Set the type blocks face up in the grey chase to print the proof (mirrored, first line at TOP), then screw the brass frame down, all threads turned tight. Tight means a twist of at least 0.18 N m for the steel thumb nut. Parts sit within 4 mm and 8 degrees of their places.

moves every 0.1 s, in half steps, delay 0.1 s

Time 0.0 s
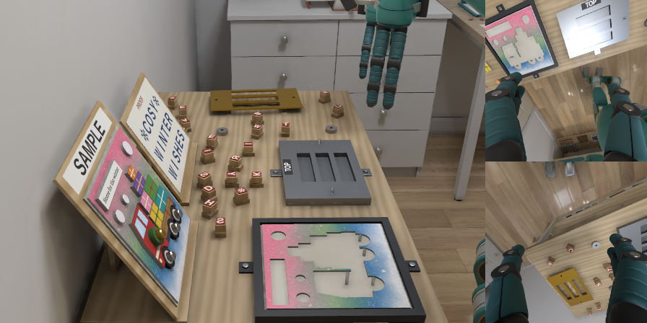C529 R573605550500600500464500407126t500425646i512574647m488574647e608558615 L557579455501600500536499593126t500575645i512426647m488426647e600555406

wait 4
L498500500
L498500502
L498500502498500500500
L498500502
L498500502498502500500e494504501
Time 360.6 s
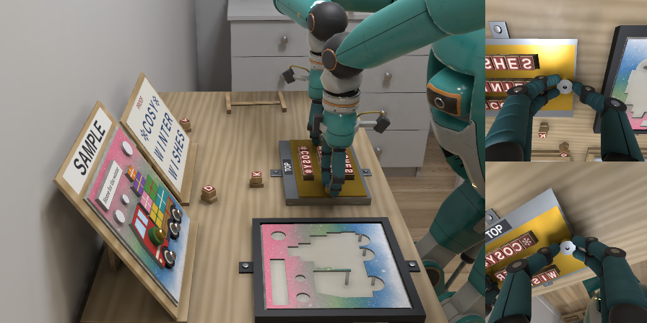C529 R540630511499600500540500592017t500483644i512517645m488517646e527572585 L541630463500600500494500400017t500517644i512484646m488483646e583533415

R500500500500550500500t500509497 L498498500500550500500
R498500502500594500500e500492502 L498498500500594502500
R498500502498614498500m500492498 L498500500500616502500
R500500500498620500500 L500500502500620500500e498516490
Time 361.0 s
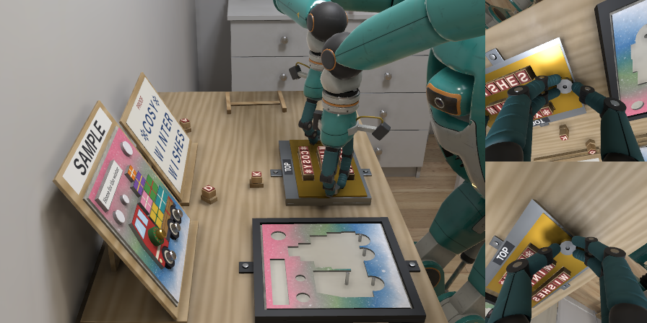C529 R539630512500600500583500555017t500483645i512517646m488517646e528571585 L540630463500600500440500420016t500517644i512484646m488484646e582536412

R500500500500620500500 L500500502498618500500
R500500500500620500500e500490500 L500500502498620502500
R500500500498620500500 L500500500500620502500
R500500500498620500500 L500500500500620500500e499512494
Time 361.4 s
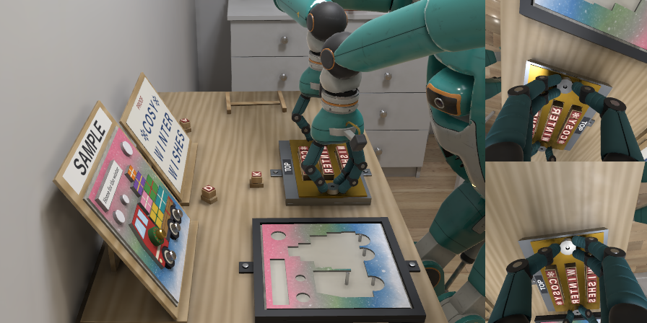C529 R539630512499600500595501470017t500483645i512517646m488517646e528570585 L540630464500600500400500496016t500517645i512485646m488484646e582540410

R500500500498620498500 L502500500498620500500
R500500498498620498500e500494502 L502500502498620500500
R500500498500620500500 L502500500500620500500
R500500498500620500500 L502500500500618500500e501512492
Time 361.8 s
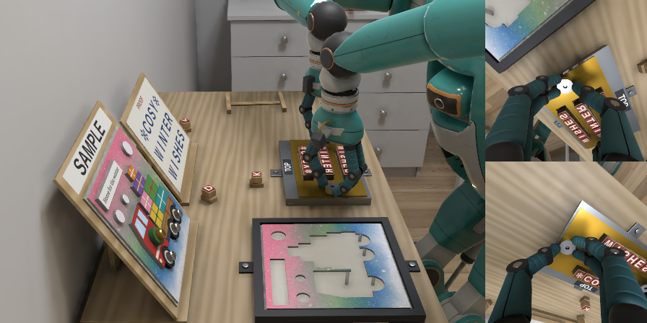C529 R540630512500600500536500407017t500483645i512517646m488517646e528569585 L540630464500600500434500575016t500517645i512485646m488484646e582543408

R498500498498620500500 L502500500500618502500
R498500498498620500500e500490500 L504500499498620500500e499508494
R498500498500620500500 L504500497498622500500
R498500498500620500500 L504502497498620500500
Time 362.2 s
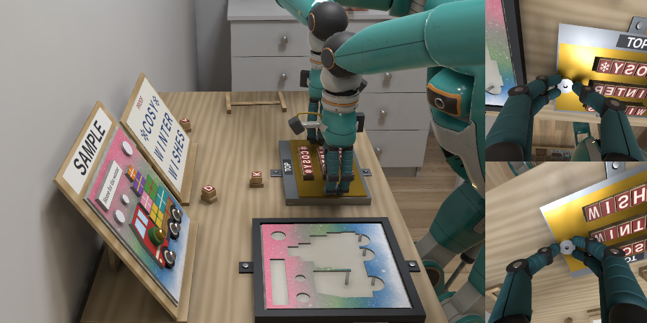C529 R540630512500600500450500413017t500482645i512516646m488516646e528567585 L540630464500600500518500598016t500517645i512485646m488485646e582545407

R498502498498620500500 L502502498500618500500t500490496i500506498e503510491
R498502498498620500500 L501502496500620500500
R498500498500620500500e502488498 L501502496498620500500e501508496
R498502498500620500500 L501502496498618500500
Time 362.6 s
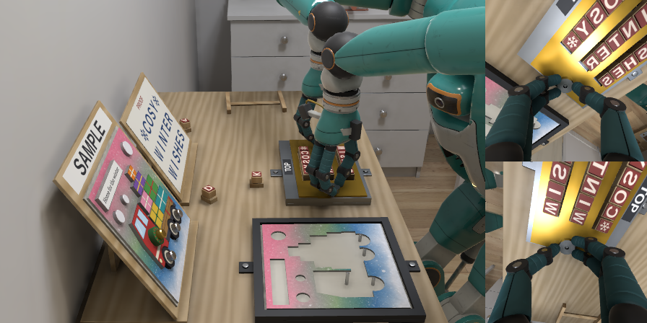C529 R540630512500600500400500496017t500482645i512516646m488516646e528566585 L541630464500600500592500538015t500517644i512485646m488485646e582548406

R498502498500618502500 L501500496498618500500
R496502499500620500500 L501500496500620500500e503510493
R496502501498618500500e502490500 L499502496500618500500
R498500500498612500500 L499502496498610502500t500492498i500508498m500507498
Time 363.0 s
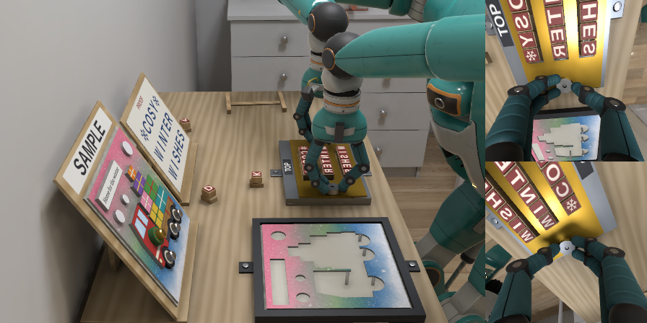C529 R540630511500600500433500574017t500482645i512516646m488516646e528565585 L541630464500600500588500453015t500516644i512484646m488484646e582550405

R498500500500570500500 L499502496498570502500
R498502500 L500502498500526500500
hold
hold
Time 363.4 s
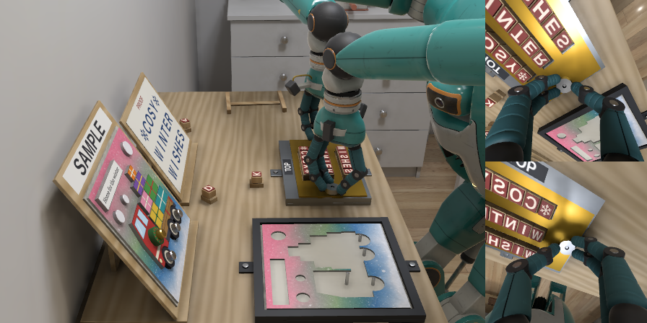C529 R540630511500600500450500587017t500482645i512516646m488516646e528564585 L541630464500600500576500435015t500516645i512484647m488484646e582551404

Rt500507498i500496499m500495498 Lt500494498i500507498m500505498
Rt500503499i500499499m500498499 Lt500498499i500502499m500502499
Rt500499500i500501500m500501500 Lt500501500i500499500m500499500
Rt500498500i500502500m500502500 Lt500502500i500498500m500498500
Rt500497500i500503500m500503500 Lt500503500i500497500m500497500
Lt500503500i500497500m500497500
hold
Rm500502500 Li500498500m500499500
R500498500500492500500i500502500 L498498500500492500500t500501500i500498500
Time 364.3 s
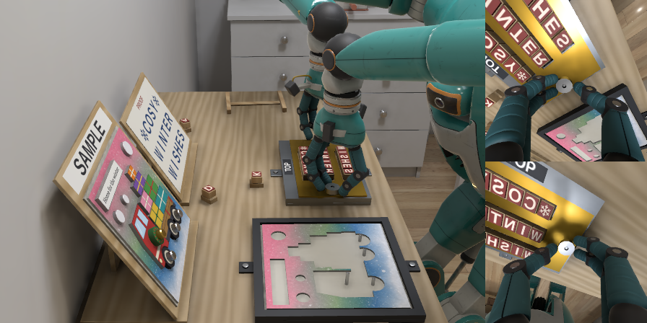C529 R540630511500600500449500586024t500478645i512519646m488520646e528564585 L541631463500600500577500436024t500520645i512479647m488480646e582551404

R500494500500452500500 L498494500500450500500i500498500e501490504
R500492500500408500500m500501500 L500492502500406500500
R502494502500386500500i500501500 L502494502500386498500t500501500m500499500e501484506
R502498500500380502500t500499500i500501500e500500500 L500498502502382498500
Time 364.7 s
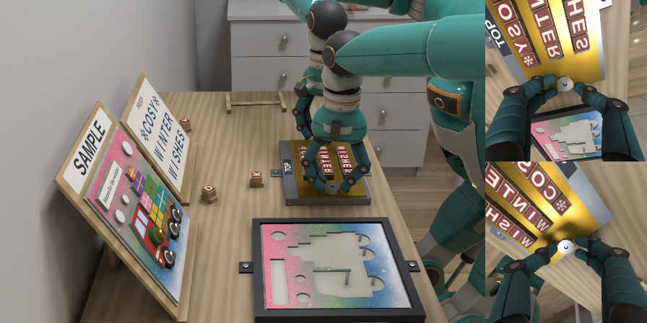C529 R540629512500600500406500535026t500478645i512521646m488521646e528565585 L541629463500600500600500499026t500521645i512478647m488479646e582548405

R500500500502380502500i500501500 L498498502502382500500t500502501i500501500
R500498500502380500500i500500501 L500498500500380500500
R500500502502382500500 L500502500500380500500e499490506
R498500502500382500500 L498500502500382500500
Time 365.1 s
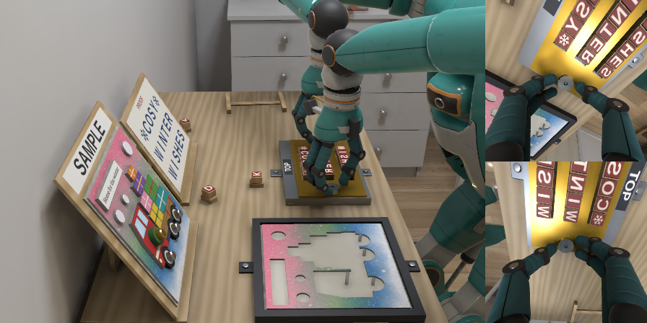C529 R540629512499600500414500449027t500477645i512522647m488521646e528566585 L541629464500600500563500577027t500523646i512479647m488479646e582546406

R498500502500382500500 L498500502502382500500e501486506
R500500500502380500500 L500500500502380500500
R500500500502380500500e500502498 L500500500502382498500
R500500500500378500500 L500500500502380498500e499486508
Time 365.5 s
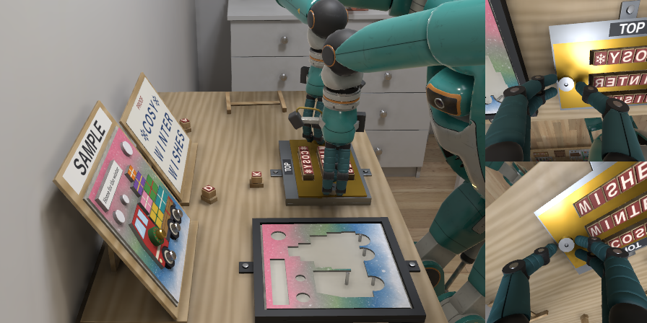C529 R540629512500600500486500401027t500477645i512521647m488521646e528568585 L540629464500600500479500598027t500523646i512479647m488479646e582544407

R498500500500380500500 L498500500500380500500
R498500500500382502500 L498498500500382500500
R498502498500382502500 L500500500502380498500e501486508
R500500498502380500500 L500500498502380498500
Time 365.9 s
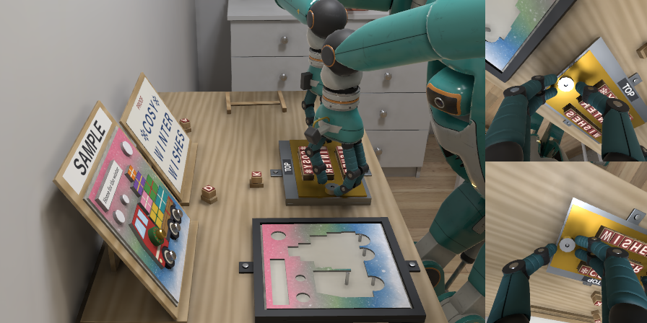C529 R539629512499600500568500427027t500477645i512521647m488521646e528570586 L540629464500600500411500545027t500523646i512479647m488479646e583541409

R500500500502380500500e500502498 L500500498500380498500
R500500500500382500500 L500500500500382500500
R500500500500382502500 L500502500500382500500e500482512
R500502498502380502500 L500504498500380498500
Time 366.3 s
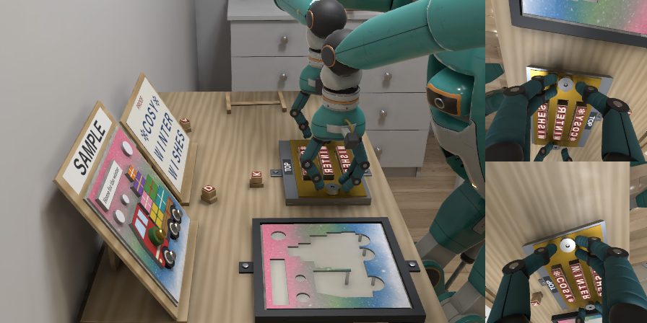C529 R539629512499600500600501507027t500477645i512521647m488521646e528571586 L540630463500600500409500459027t500523646i512479647m488479646e583538411

R500504498502378500500 L500502500502380498500e500482512
R500504498502380500500 L500504500502380500500
R500504500500382500500e500502500 L502504500500380500500
R502504500500390500500 L502504500500388498500
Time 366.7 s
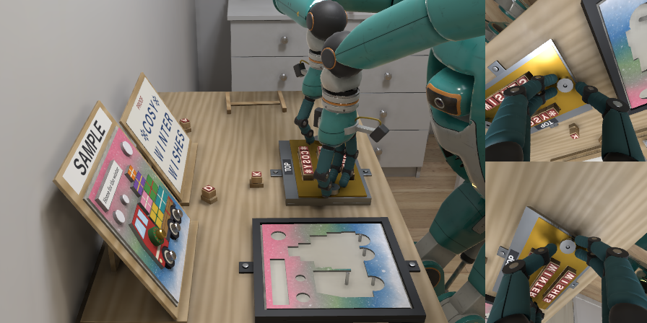C529 R539630511500600500557500582027t500477645i512521647m488521646e527572585 L540630463500600500474500403027t500523646i512479647m488479646e583534413

R500502500500430500500 L500502500500430498500e500486510
R500500500500474500500 L500500500500476500500
hold
hold
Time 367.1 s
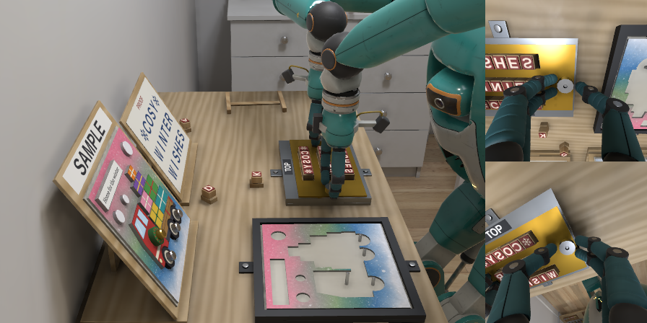C529 R540630511500600500539500592027t500477645i512521647m488521646e527572585 L540630463500600500495500400027t500523646i512479647m488479646e582532415

Rt500504500i500495500m500497500 Lt500495500i500504500m500503501
Rm500496500 Lt500494500i500505500m500504501
Rt500504500i500495499 Li500505500m500505500
Rt500501500i500499499m500501500 Lt500497499i500502499m500502499
Rt500504499i500497499m500498499 Lt500494497i500504498m500505498
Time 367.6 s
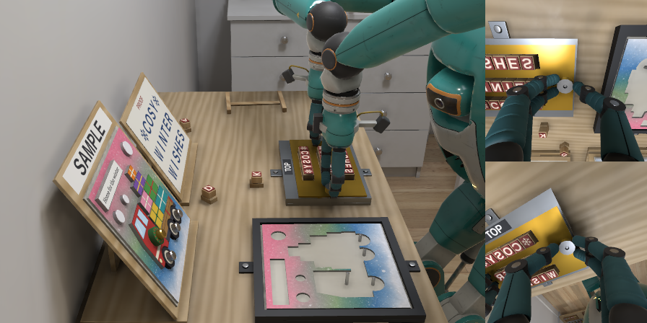C529 R540630511500600500539500592020t500481645i512517646m488519646e527572585 L540630463500600500494500400018t500518645i512484646m488482647e583532415

Rt500507497i500494498m500495498 Lt500491497i500505498m500506498
R500500500500508500500 L500500500500508500500t500491497i500506499m500507498
R500500500500550500500t500504498i500496499m500496499 L500500500500550500500i500505499e501524480
R500500500500594500500t500505499i500496499m500495499 L498500500500594500500t500491497i500506499m500507498
R500502500500614500500 L498500500500614502500i500506498
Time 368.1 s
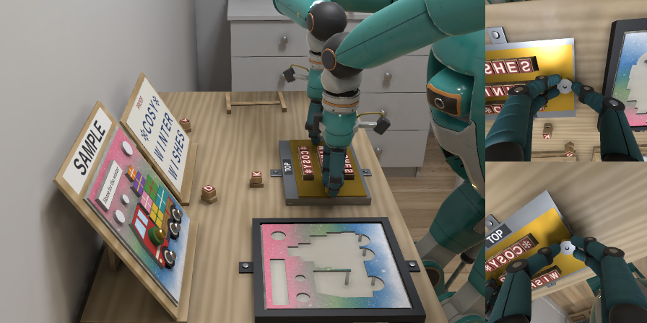C529 R539630512500600500561500579016t500483644i512514646m488518646e527572585 L540630463500600500470500405016t500517645i512485646m488483646e582536412

R500502500498620500500i500496499m500494499e500492502 L500500500500620502500
R500502500498620500500t500505498i500495498m500494498 L500500502498620500500t500494498i500503499m500505499
R500502500500620500500t500506498i500494498m500493498 L500500502498620500500t500495498m500504499e497512494
R500502500500620500500 L500500500500618500500t500494498
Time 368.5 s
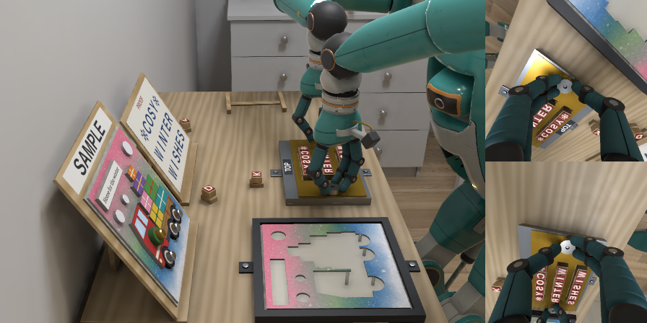C529 R539630512499600500600501503014t500484644i512514646m488517646e527571585 L540630464500600500407500464016t500517646i512485646m488483647e582540410

R500502500498618500500t500503499i500497499m500496499 L500500500500618500500e501508494
R498502500498618500500t500501500i500498500m500498500 L502500500500620502500t500495498i500502499m500503499
R498502498498620500500e500492502 L502500502498622502500t500494498
R498502498500620500500 L502500500498618500500t500493498m500504499
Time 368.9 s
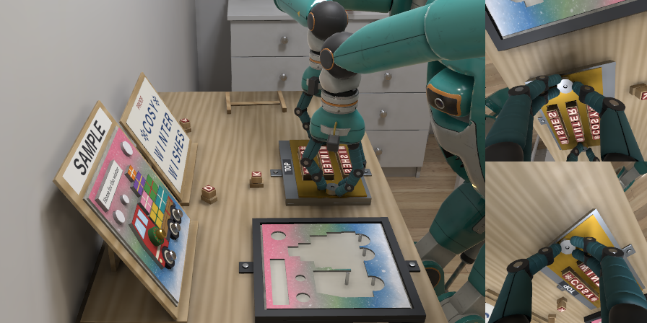C529 R540630512499600500565501424015t500484644i512515646m488517646e528570585 L540630464500600500413500549017t500518646i512485646m488483647e582543408

R500502500498622500500 L502500500498620500500t500491497i500503499m500505498
R500504500498620500500 L502500500500620500500i500504499e501510494
R498504498498620500500 L502500500500620500500
R498504498500620498500e500494500 L502502498498618500500m500504499
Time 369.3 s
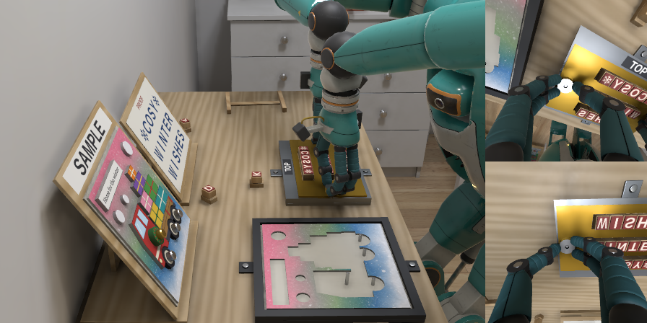C529 R540630512499600500471500404015t500483645i512514646m488516646e528569585 L540630464500600500495500600016t500518646i512485646m488484646e582546407

R498504498500620498500 L502502498498620500500t500492497i500503499e501510494
R498502500500618500500 L503500495498618500500t500493497m500503499
R500504500500620500500 L501500496500620500500e503508493
R500504498500620500500 L501502496500620500500
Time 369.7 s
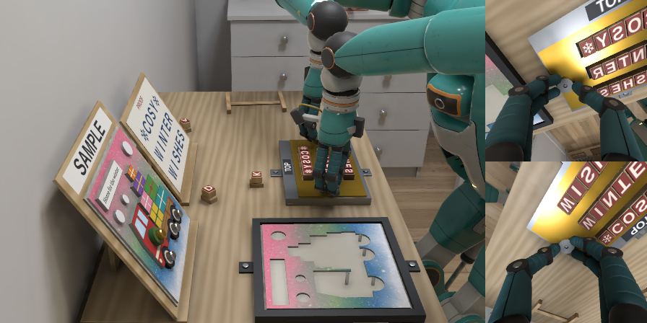C529 R540630512500600500412500453015t500483645i512514646m488515646e528568585 L541630464500600500567500574016t500517645i512485646m488484646e582548406

R498504498500620500500 L501502496498620500500
R498504498498620500500t500505498i500497499e500492500 L501502496498620500500t500492497i500505498m500504499e499508496
R498504498498620500500 L499502496498620500500t500491497i500506498m500505498
R498504500500620500500 L499502496500618500500i500507498m500506498
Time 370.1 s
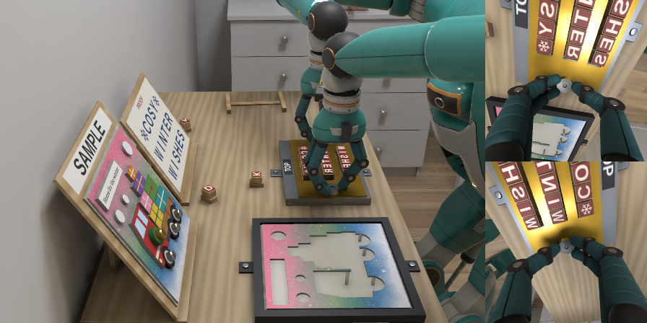C529 R540630511500600500408500539015t500483645i512514646m488515646e528566585 L541630464500600500600500494016t500517645i512484646m488483646e582550405

R498504498500612500500 L499502496500612500500t500491497e501508496
R498504498500568500500 L497500496500568500500
R498504500500524500500 L498500498500524500500t500492497
Rt500503499m500497499 L500502498
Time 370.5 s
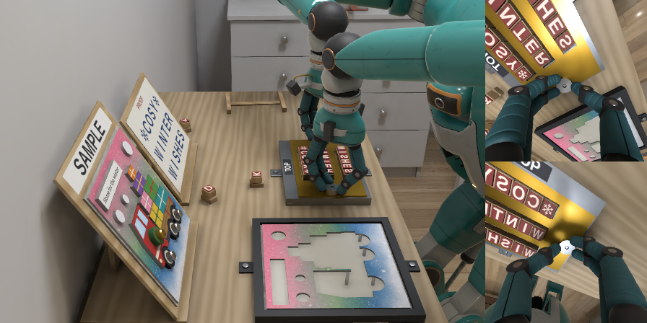C529 R540630511500600500450500586014t500483644i512514646m488516646e528566585 L541630464500600500577500436016t500516645i512484646m488483646e582551404

Lt500493497m500505498
Rt500503500i500498500m500498500 Lt500495498i500505498m500504499
Rt500501500i500499500m500499500 Lt500498500i500502500m500501500
Rt500499500i500501500m500501500 Lt500501500i500499500m500499500
Rt500498500i500502500m500503500 Lt500502500i500498500m500498500
Rt500497500i500504500m500504500 Lt500503500i500497500m500497500
R500502500 Lt500504500i500497500m500497500
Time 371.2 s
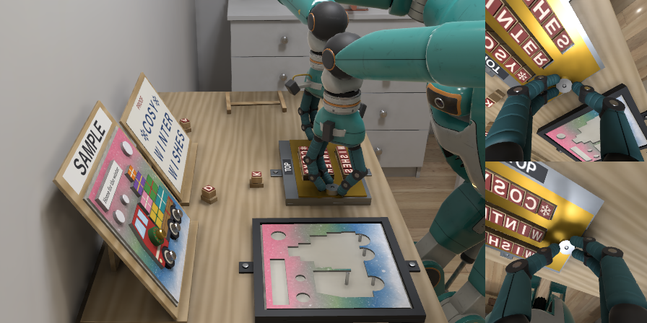C529 R540630511499600500450500587018t500481645i512515646m488517646e528566585 L541631463500600500576500436020t500518645i512482647m488481647e582551404

R500500500500500500500 Lt500503500
Li500498500
R500500500500492500500 L500500500500492500500
R502496500500452500500i500502500m500501500 L500494502500454500500
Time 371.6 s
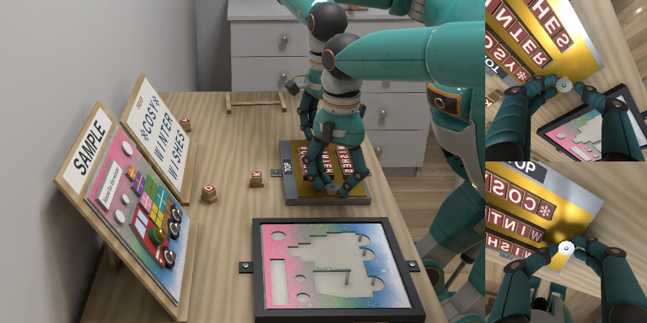C529 R540630511500600500444500583022t500480645i512518646m488520646e528566585 L541631463500600500581500441026t500521645i512479647m488479647e582551404

R502492500502410500500t500499500i500503500e500496500 L500490502500412500500e501486506
R500492502502392500500m500501500e500496500 L500494502500392500500t500501500e501484506
R500496502500388500500t500498500i500502500m500501500e500502502 L500498502500388500500
R500500502500386500500 L500500500502386500500t500501500
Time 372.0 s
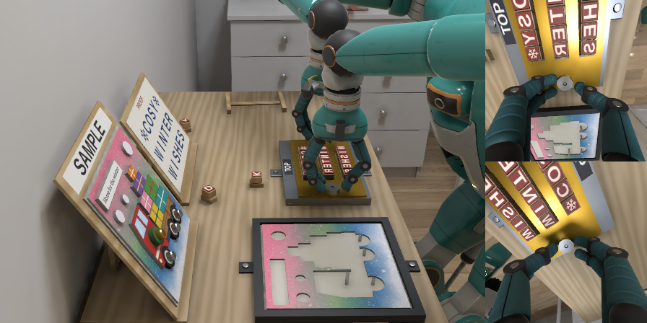C529 R540629512500600500404500528025t500479645i512520646m488521646e528566585 L541629464500600500600500506026t500522645i512479647m488478647e582549405

R500500500500388502500 L498498502502386500500
R500502500500388502500i500501501 L500502502502386498500e499488506
R500500500502388500500t500500501 L498500500500388498500
R498500502502386500500 L498500500500386500500
